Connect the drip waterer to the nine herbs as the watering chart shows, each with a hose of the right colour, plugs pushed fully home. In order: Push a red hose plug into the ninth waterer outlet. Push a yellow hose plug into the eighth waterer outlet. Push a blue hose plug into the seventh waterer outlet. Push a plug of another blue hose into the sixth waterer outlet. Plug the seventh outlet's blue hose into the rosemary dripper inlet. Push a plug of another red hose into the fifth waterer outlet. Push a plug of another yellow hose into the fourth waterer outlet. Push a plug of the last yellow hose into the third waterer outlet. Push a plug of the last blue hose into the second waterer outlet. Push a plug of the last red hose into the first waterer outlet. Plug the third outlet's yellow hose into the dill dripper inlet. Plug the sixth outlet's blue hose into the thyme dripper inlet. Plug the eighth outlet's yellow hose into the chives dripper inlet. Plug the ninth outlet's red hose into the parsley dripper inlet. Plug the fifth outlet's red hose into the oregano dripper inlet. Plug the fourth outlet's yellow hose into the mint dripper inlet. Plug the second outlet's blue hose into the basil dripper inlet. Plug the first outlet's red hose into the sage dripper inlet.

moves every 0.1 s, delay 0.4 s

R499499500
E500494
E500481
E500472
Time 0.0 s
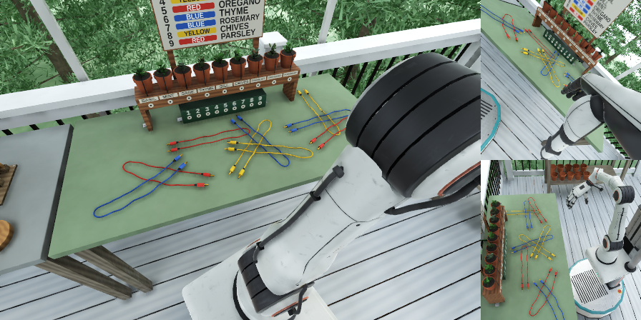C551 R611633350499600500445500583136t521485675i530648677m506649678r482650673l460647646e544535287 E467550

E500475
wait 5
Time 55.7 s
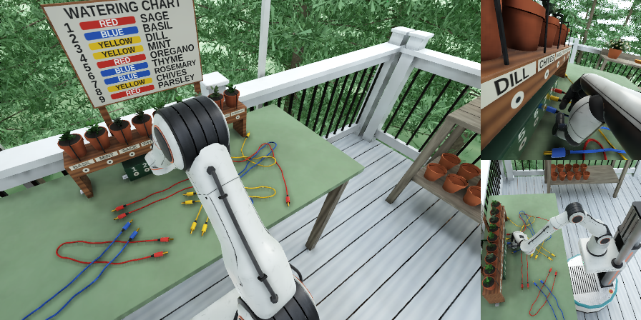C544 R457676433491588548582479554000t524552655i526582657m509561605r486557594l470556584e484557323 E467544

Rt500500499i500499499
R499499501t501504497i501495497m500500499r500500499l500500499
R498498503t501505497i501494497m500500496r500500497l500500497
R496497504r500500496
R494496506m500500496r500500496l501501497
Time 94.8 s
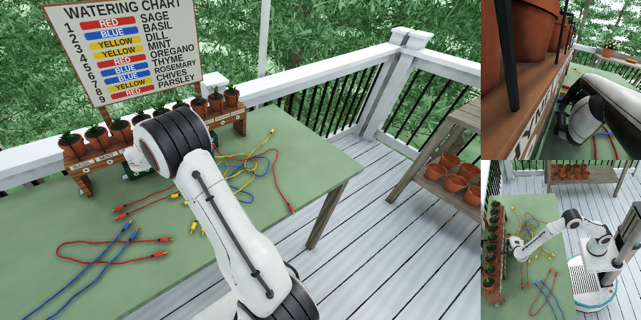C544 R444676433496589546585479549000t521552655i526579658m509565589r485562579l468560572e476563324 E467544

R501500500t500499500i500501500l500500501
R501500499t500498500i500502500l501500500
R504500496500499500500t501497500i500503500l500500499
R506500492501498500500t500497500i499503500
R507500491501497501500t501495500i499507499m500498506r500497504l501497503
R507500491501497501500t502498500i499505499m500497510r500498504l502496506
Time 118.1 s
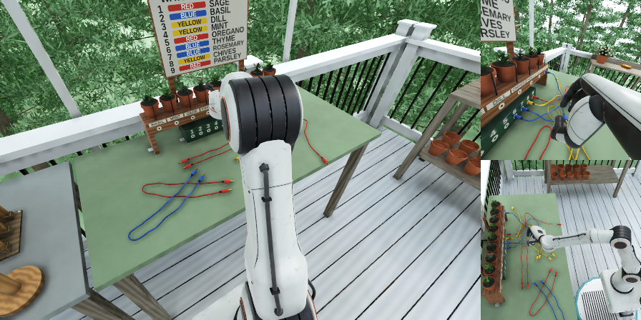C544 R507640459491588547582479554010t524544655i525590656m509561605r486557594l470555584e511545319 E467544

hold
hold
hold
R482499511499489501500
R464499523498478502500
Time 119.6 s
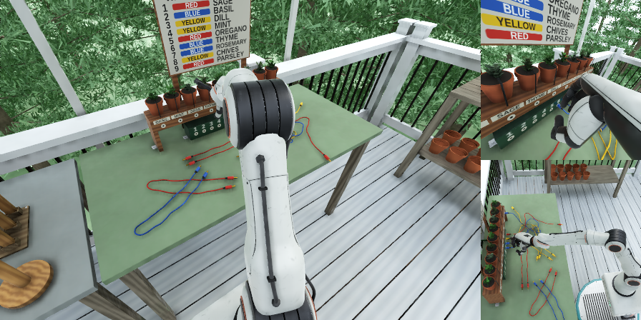C544 R480640471467589530545487588009t524544655i525589656m509561605r486557594l470555584e510550326 E467544

R477498493499487501500
R476501492498487501500
R477506488498485501500
R478509484498484501500
R479511483498484502500
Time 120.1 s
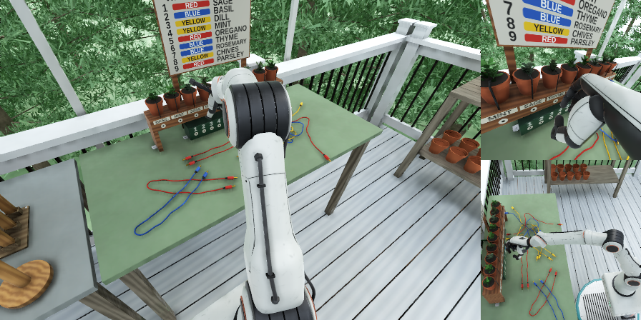C544 R468640470461590520524489597009t524544655i525589656m509561605r486557594l470555584e509552328 E467544

R484517479497482501500
R491525475497480501500
R495530472497477501500
R497534470496475500500
R497538471496475500500
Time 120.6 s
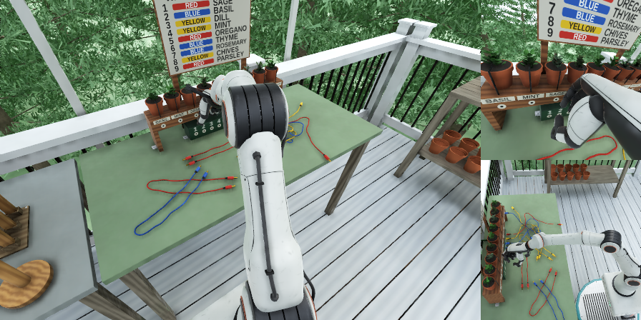C544 R455645462457590505496493600009t524544655i525589656m509561605r486557594l470555584e509554331 E467544

R498544477496478500500
R499543485497484500500
R500525492498492501500
hold
hold
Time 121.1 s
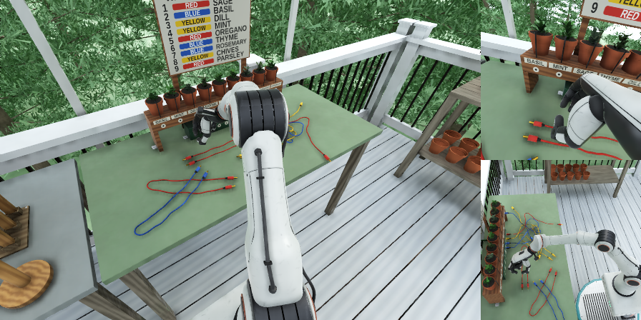C544 R453661447461591484457498590009t524544655i525589656m509561605r486557594l470555584e511559338 E467544

R500499499500500500500
R496501498
R487505494
R478509489
R475510488500501500500
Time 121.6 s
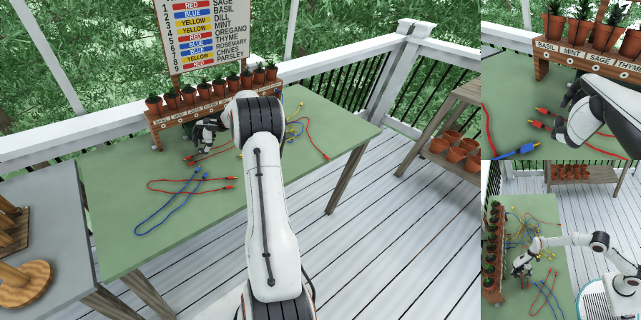C544 R453673443464590475444500583009t524544655i525589656m509561605r486557594l470555584e511566344 E467544

R479509490
R488509494
R496508497
R501505499
R501502501501502500500
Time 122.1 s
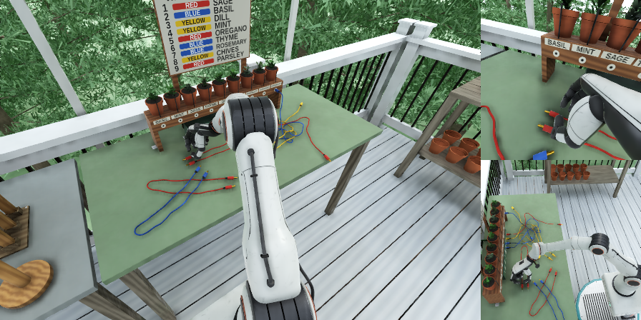C544 R444677438464590475445501583009t524544655i525589656m509561605r486557594l470555584e507566343 E467544

R498501504500504500500
R496501506500506500500
R496501508500507500500
R497501508501507500500
R497502508501506500500
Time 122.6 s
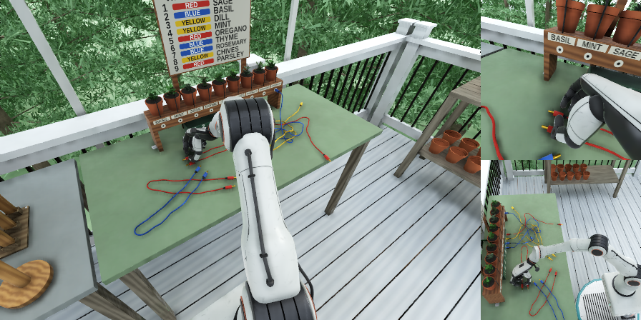C544 R442681438463590476446501584009t524544655i525589656m509561605r486557594l470555584e506567343 E467544

R497503507501505500500
R498504503
R500505499
R500505498
Rt498499500
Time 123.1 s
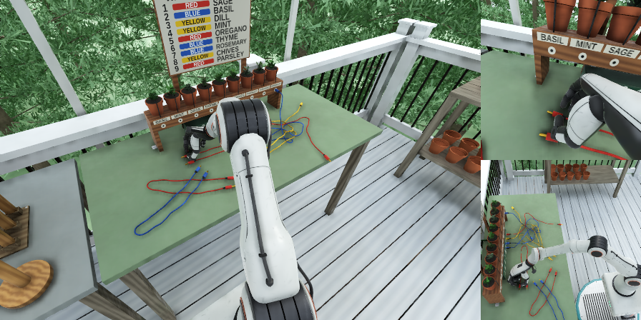C544 R440682443461590480457501590009t525544655i525589656m509561605r486557594l470555584e504568344 E467544

hold
hold
Rt497499500
R499504497501500500500
R499504497502500498500
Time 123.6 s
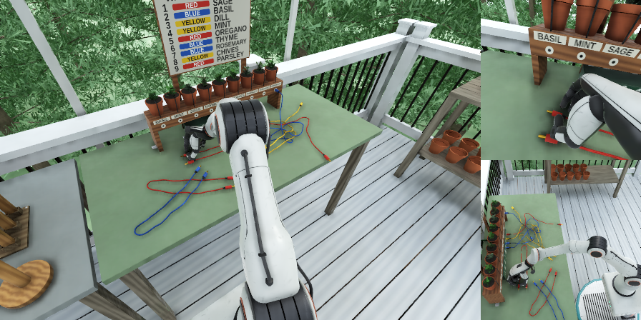C544 R440682444461590481458502591009t526545655i525589656m509561605r486557594l470555584e503569344 E467544

R499504498504499496500t497499500
R500505498
hold
hold
Rt497499501
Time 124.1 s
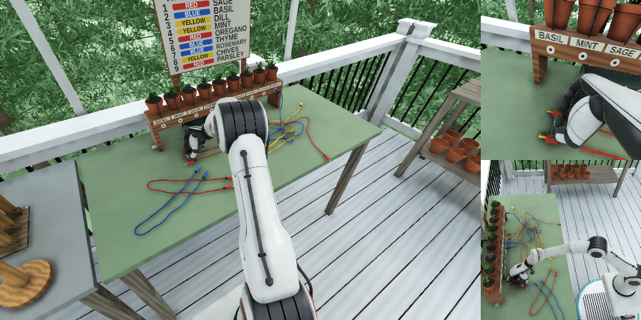C544 R439682444463591481459502591009t525544654i525589656m509561605r486557594l470555584e503568344 E467544

Rt498503501i500497500
Rt499505500i500495500
Rt499505500i500495500
Rt499503500i501495500
Rt499501501i501495500
